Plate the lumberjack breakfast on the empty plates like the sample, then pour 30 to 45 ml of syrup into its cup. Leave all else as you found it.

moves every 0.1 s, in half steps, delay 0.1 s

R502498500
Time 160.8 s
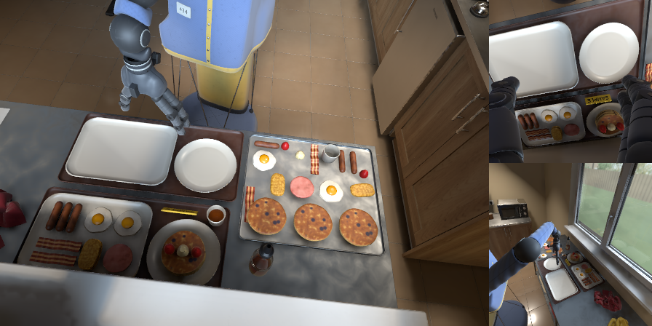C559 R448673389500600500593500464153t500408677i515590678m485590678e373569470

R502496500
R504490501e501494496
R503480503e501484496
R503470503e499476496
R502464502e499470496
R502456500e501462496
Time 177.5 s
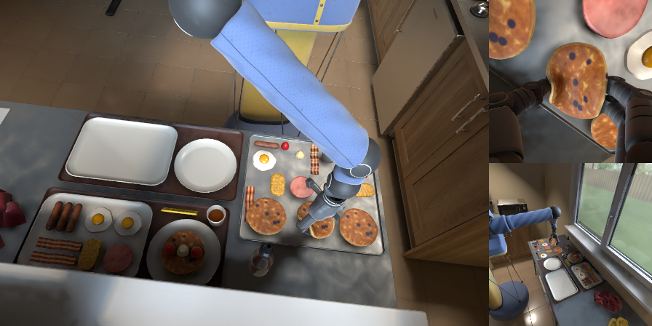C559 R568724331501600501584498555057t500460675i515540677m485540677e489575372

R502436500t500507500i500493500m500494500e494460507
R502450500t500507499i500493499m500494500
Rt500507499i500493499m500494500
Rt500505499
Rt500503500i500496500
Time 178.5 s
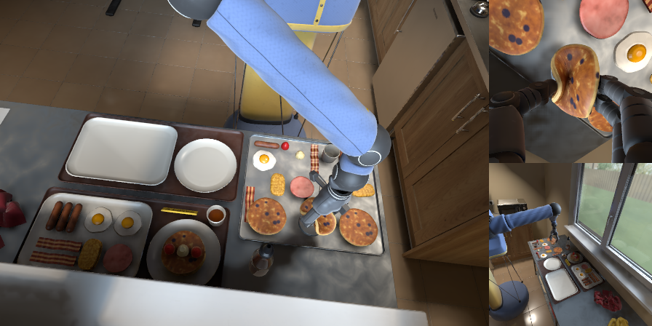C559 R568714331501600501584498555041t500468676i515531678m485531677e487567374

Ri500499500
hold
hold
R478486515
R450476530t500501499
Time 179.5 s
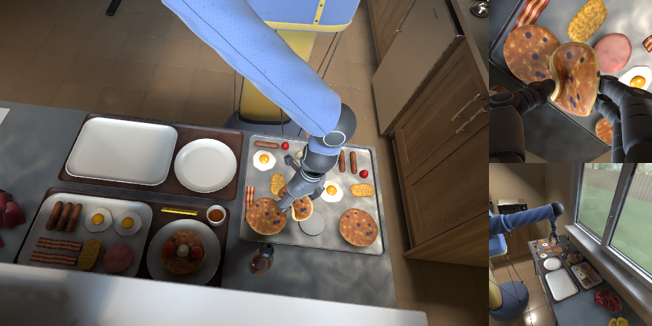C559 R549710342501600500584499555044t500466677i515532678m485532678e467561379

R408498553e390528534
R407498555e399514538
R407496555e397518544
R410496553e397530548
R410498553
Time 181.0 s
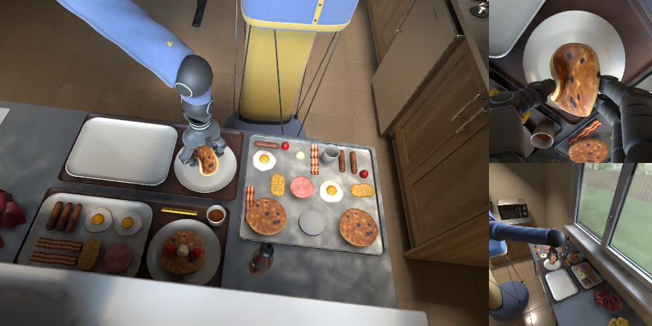C559 R481713379502600501584498555044t500466677i515532678m485532678e394578422

hold
hold
R500498502
R500506502
R499522504
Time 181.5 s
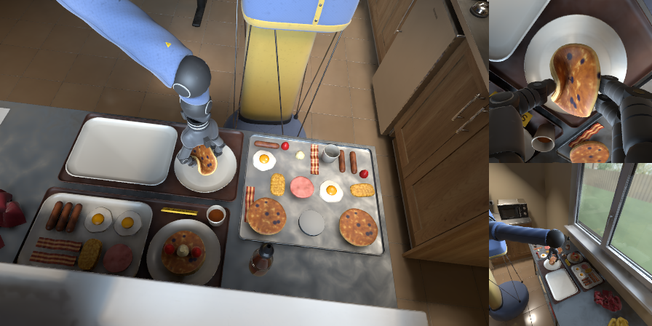C559 R480714380501600501584499555044t500466677i515532678m485532678e394579422

R499532504
R499532504
R502524502t500502500i500499500m500500499
R502512502t500499500i500502500m500502500
R502504502t500495500i500506500m500506500
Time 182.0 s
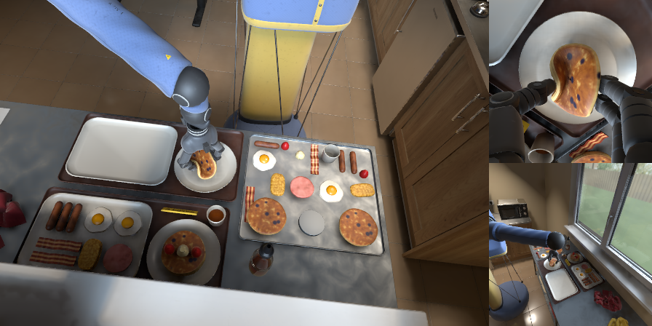C559 R479721380501600501584498555044t500466677i515532678m485532678e394583421

R502502502t500489500i500512500m500512500
R502506502t500495500i500506500m500506500
R504508501t500488499i500512499m500513499
R504508501t500493499i500507499m500508499
R505508503t500485499i500515499m500517499
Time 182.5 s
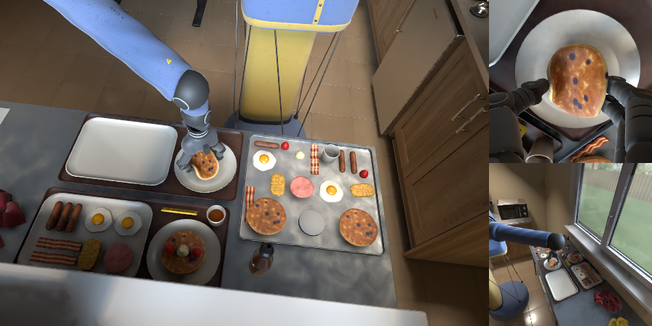C559 R479724380501600501584499555068t500454677i515544678m485544678e395585421

R505506505t500491500i500509500m500507500e495520505
R506504508t500485499i500516499m500510500e495518505
R506502508t500491499i500507500m500504500e500510500
R509500504t500490500i500510500m500511500
R509500504t500498501i500502501m500506500
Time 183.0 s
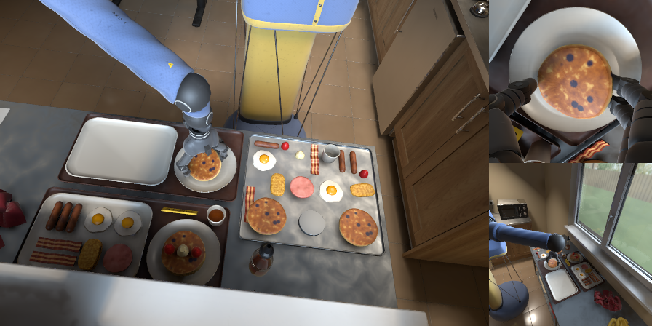C559 R480726381501600501584499555105t500435676i515563677m485559678e395587420

R507498504t500492501i500509500m500512500
R505494503i500507500
hold
hold
hold
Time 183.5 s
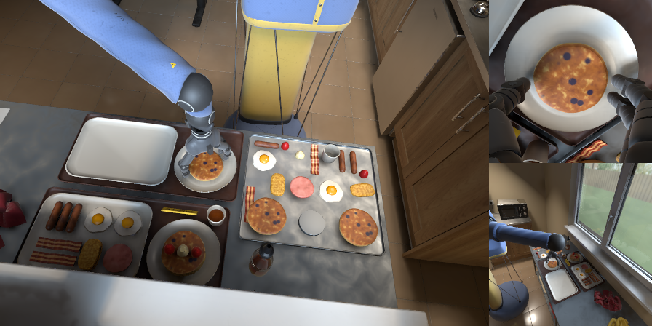C559 R482726381501600501584499555125t500425677i515573678m485573678e395587420

hold
R504470499
R512444492t500497500i500503500m500503500
R533430473
R553434455m500503500e540460458
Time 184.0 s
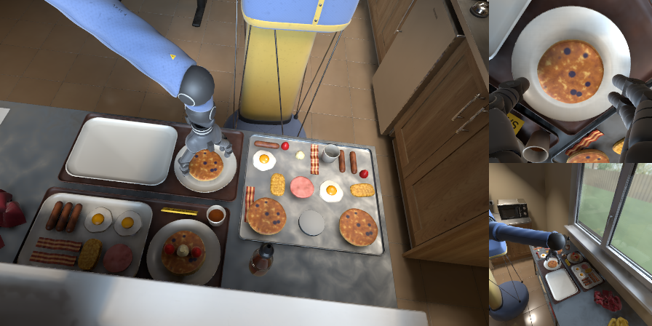C559 R483719380501600501584499555129t500423677i515575678m485575678e395585420

R570446436
R580466428
R581484426
R581488426
R580494428e580500438
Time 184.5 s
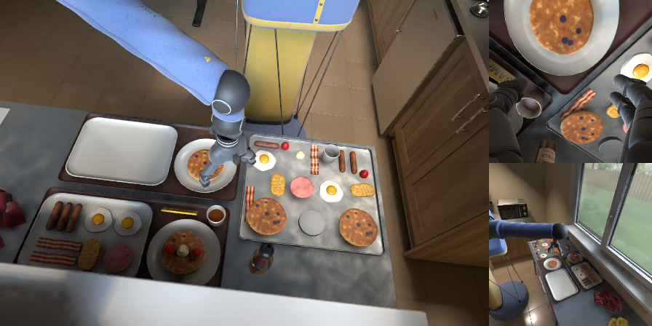C559 R502709362501600501584498555132t500422677i515576678m485576678e411578405

R582496429e586500440
R582498429e582506445
R583498425e584510447
R580502428e581512453
R575504433e582514457
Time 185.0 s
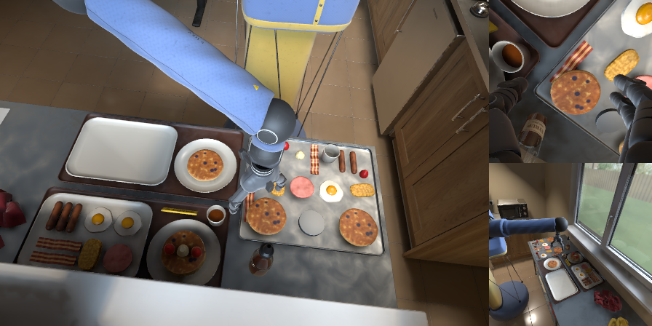C559 R523709342501600502584498555132t500422677i515576678m485576678e434578389

R559510448
R541512464
R521508482
hold
hold
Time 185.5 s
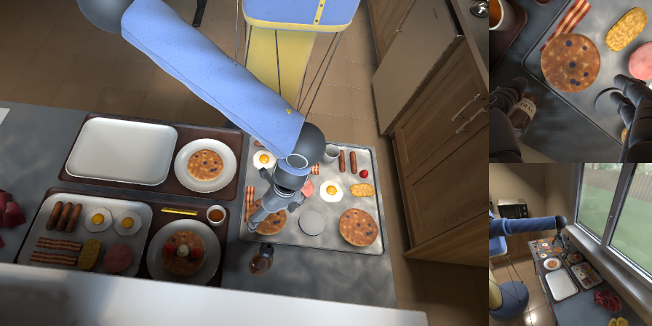C559 R534712331501600502584498555132t500422677i515576678m485576678e449581381

hold
R495520513
R488546524
R486562524
R492564517e496542499
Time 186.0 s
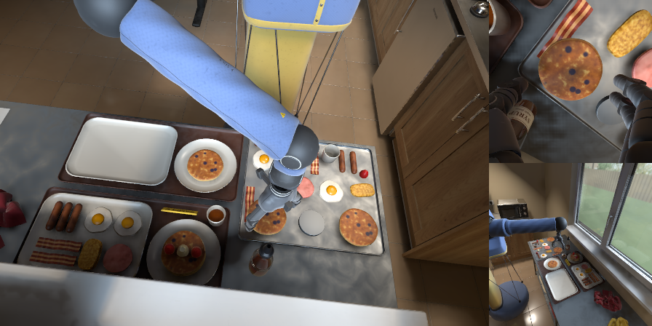C559 R533718334501600501584498555132t500422677i515576678m485576678e448584382

R498552510e503532497
R503536507
R502516502
hold
hold
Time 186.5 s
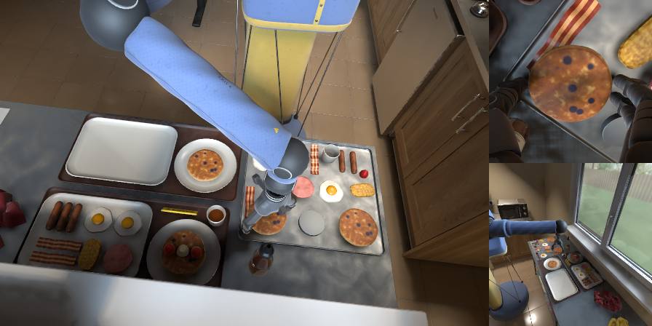C559 R532729336501600501584499555132t500422677i515576678m485576678e448591381

Rt500506500i500495500m500496500
Rm500495500
Rt500502500i500499500m500499500
Rt500504501i500498501m500498501
Rt500507501i500495501m500495501
Rt500510501i500493501m500493501
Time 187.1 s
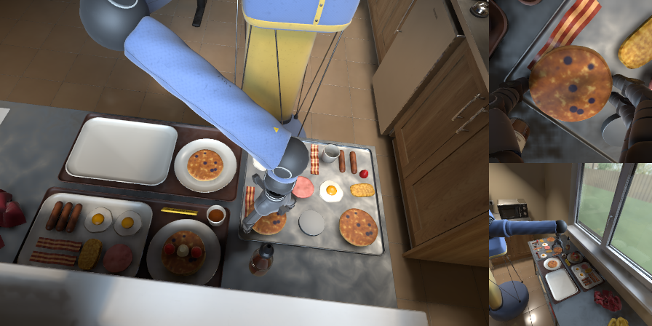C559 R532729336501600501584499555124t500426677i515572678m485573678e448591381

Rt500509501i500494501m500494501
Ri500495500m500496500
Rt500506500m500496500
R502496502t500507500i500496500m500496500
R502494502t500508500i500495500m500495500
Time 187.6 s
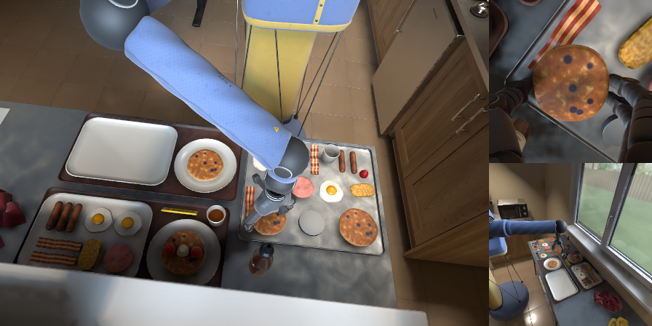C559 R532729336501600501584499555109t500434677i515565679m485566679e448591381

R502488500t500507500i500494500m500495500
R502482500t500506500i500494500m500495500
R502480502t500506500i500494500m500495500
R502480502t500506500i500494500m500494500
R502484502t500506500i500494500m500494500
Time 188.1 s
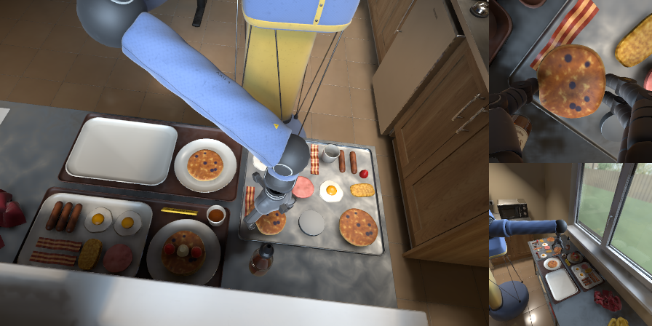C559 R532726336501600501584499555097t500441677i515559679m485561679e447590382

R502488500t500506500i500494500m500494500
Rt500507500i500494500m500494500
Rm500494499
Rt500507499i500494499m500494499
Rt500508499i500492499m500492499
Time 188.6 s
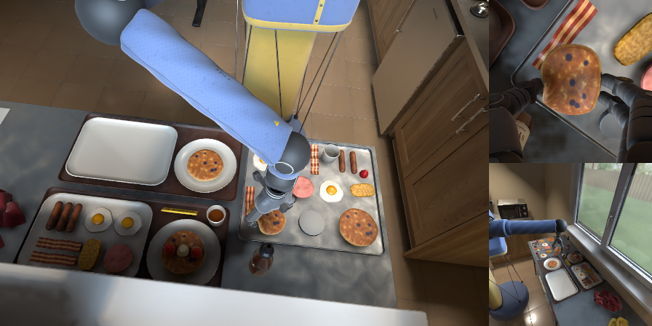C559 R532724336501600501584498555085t500447677i515554678m485554678e447589382

R503500503t500509499i500491500m500492500
R503502503t500509499i500491500m500492500
R502502502t500509499i500491500m500492500
Rt500509499i500492499m500492499
R502498502t500509499i500492499m500492499
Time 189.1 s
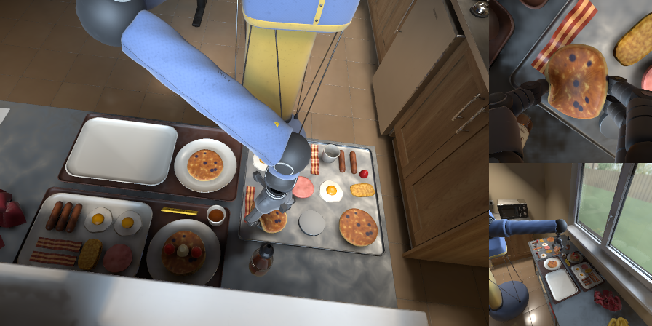C559 R532725336501600501584499555064t500457676i515544678m485544678e447589382

Rt500508499i500492499m500493499
R502496502t500507500i500492500m500493500
R502484502t500507499i500493499m500494500
R502468500t500507499i500493499m500494500
R504448501t500507499i500493500m500494500
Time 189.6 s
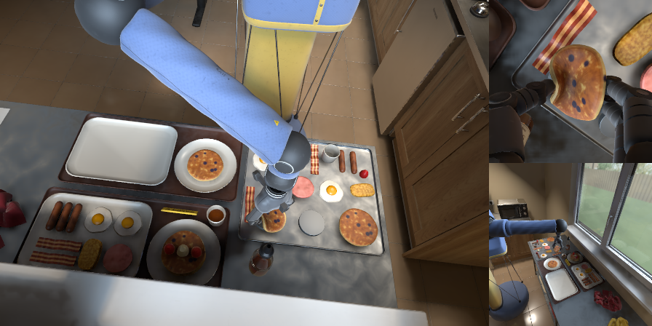C559 R531723336501600501584499555047t500466675i515535677m485535677e447589382

R503438503t500506500i500494500e497462503
R502454502m500496500
R500480502t500503500
Rt500502500m500498500
Rt500501500i500498500m500499500
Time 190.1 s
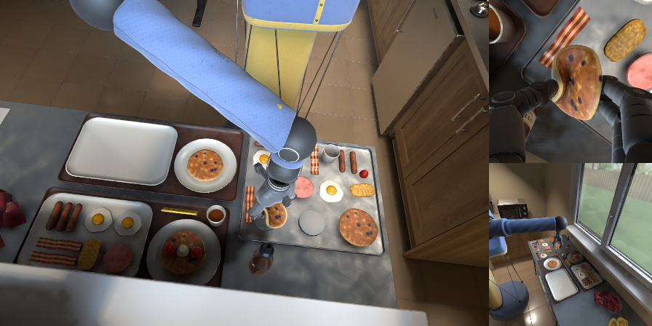C559 R532714336501600501584499555039t500470676i515531677m485531677e445582383

Rt500500501
Ri500499500m500500501
R501494504
R489476514i500499500
R471458528
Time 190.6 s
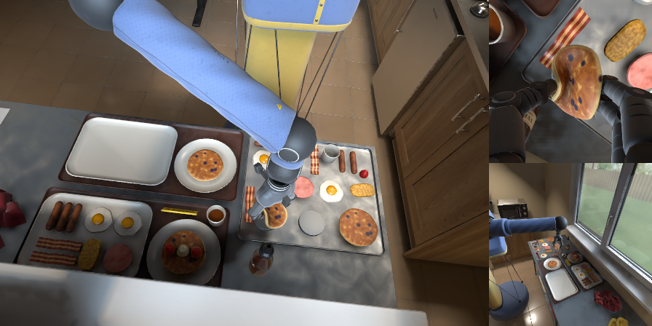C559 R531713336501600501584499555042t500467677i515531678m485532679e445582383

R446456547
R428468563
R420480570e414486552
R420488572t500501499
R420494572
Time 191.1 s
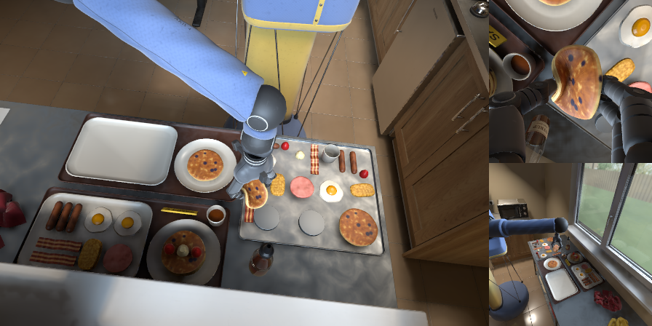C559 R514705350501600500584499555042t500467677i515532678m485532679e428576393

R418496571
R420500572e419502566
R419502574e420502570
R420504572e424504573
R422508570
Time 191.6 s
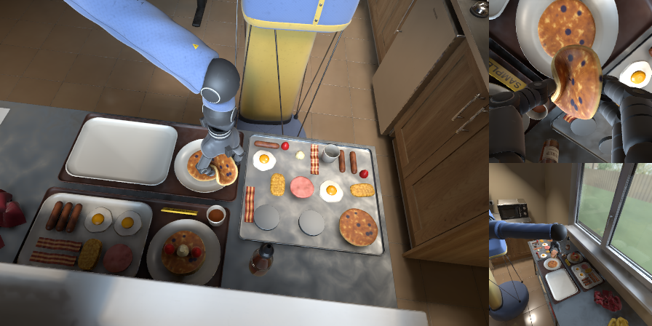C559 R492706369501600500584499555043t500467677i515532678m485532679e406576410

R436518557
R453526543
R476534523
R494538509
R502534502
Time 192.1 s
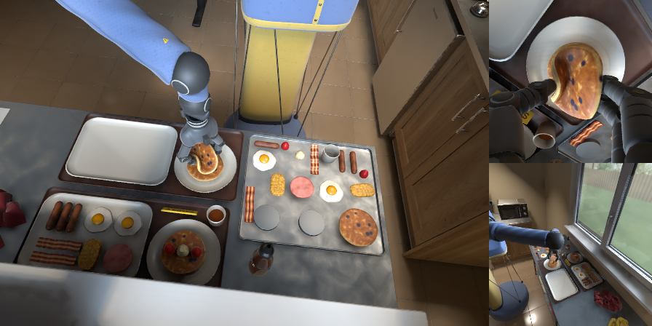C559 R479713380501600501584498555043t500467677i515532678m485532679e393580424

R502528500
R502516502t500501500i500500501m500501499
R503506503t500499500i500501500e503502497
R504502501t500489500i500510500m500511500
R504504501t500497500i500502500m500502500
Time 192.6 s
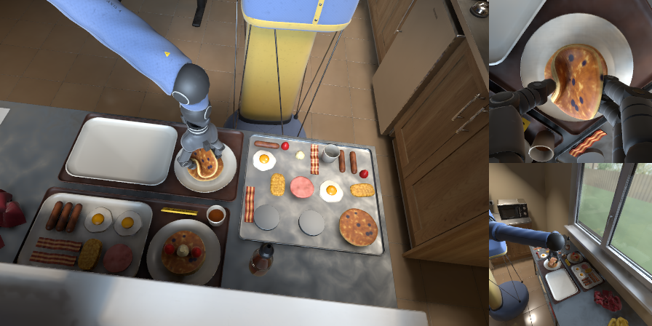C559 R479719380501600501584499555047t500465677i515534679m485534678e393584422

R502508502t500491499i500509499m500510500
R503508503t500496499i500505499m500506499
R503508503t500487499i500514499m500515499
R505506505t500493499i500508499m500509499
R507504506t500486499i500515499m500511500
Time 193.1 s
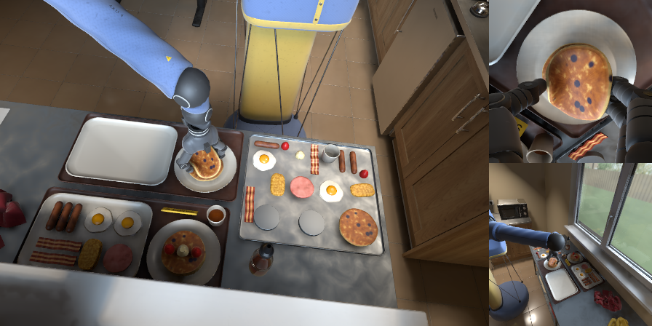C559 R480722380501600501584499555077t500449676i515549678m485549678e394585421

R509504506m500503501
R507502506t500484499i500512500m500509500
R507500506t500497501i500501501m500503500
R507498506t500494501i500506501m500511500
R507496504t500491501i500511500m500515500
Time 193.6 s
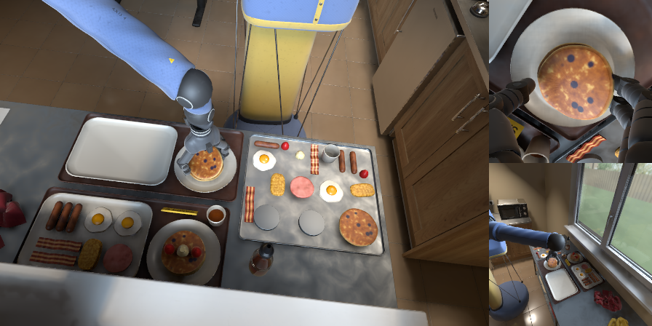C559 R481723381501600501584499555104t500434676i515562678m485559678e395586421

Rt500489500i500511500
R502496502t500493500
Rt500498500
R502496502
Rt500501500
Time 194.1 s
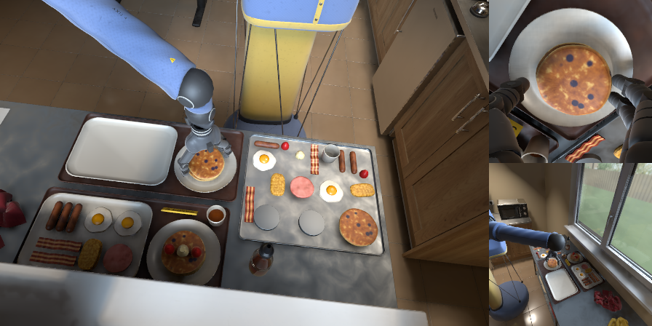C559 R482723381501600501584499555126t500424676i515573678m485573678e395586420

R506488501
R512464503500498500500
R528444504500494500500t500507500i500494500m500494500e510470492
R562440506500492500500t500512500i500488500m500488500e530468470
R593448507500490500500t500511500i500488500m500487500e556474445
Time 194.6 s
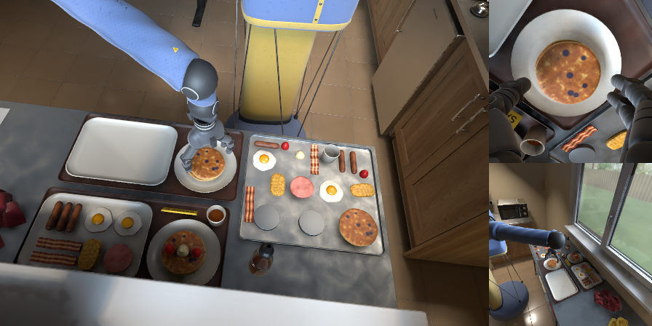C559 R486715382501600501582499557119t500429676i515570678m485570678e396583420

R611464509500490500500t500507500i500488500m500487500e569484432
R615478510500488500500t500504500i500487500m500487500e583488425
R616490512502488500500t500504500i500488500m500487500
R616496512500488500500t500507500i500489500m500495500
R616496512500488500500t500509500i500495500m500495500
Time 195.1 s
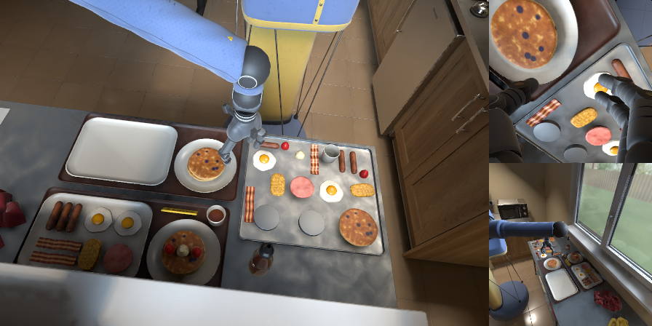C559 R514709384501600501576499565088t500440676i515551678m485550678e415578401

R614498512500486500500t500509500i500496500m500496500e597502436
R616498512500486498500t500504500e604504442
R617496510500486498500t500502500i500496500m500497500e598506449
R616496512500486498500i500499500m500499500e601510453
R614496512500486500500t500502500i500499500m500499500e604508456
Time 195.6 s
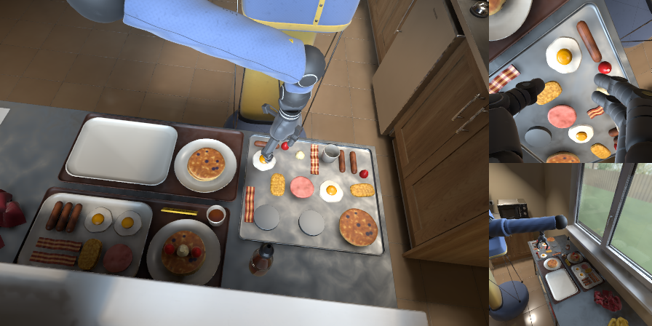C559 R544709387501600501567499574075t500448676i515545678m485545678e444579384

R614498512500486500500t500505500i500497500m500497500e607512461
R616500512498488500500t500504500i500501500m500501500e610510466
R617500510498488498500m500501500e607512473
R617500510500488498500e603510479
R610502511500490498500e602512484
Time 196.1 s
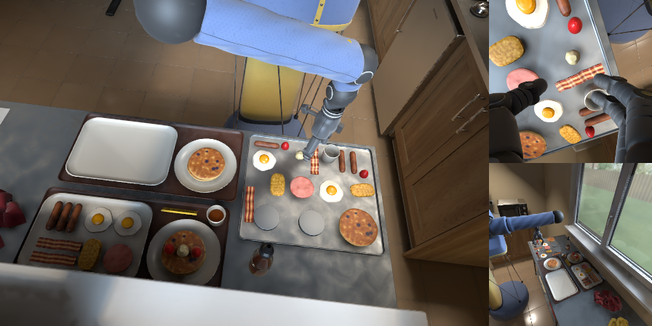C559 R575709389500600501558499581070t500452676i515545678m485545678e474580374

R602504511498492500500
R582510509498492500500
R556514507
R526508504
hold
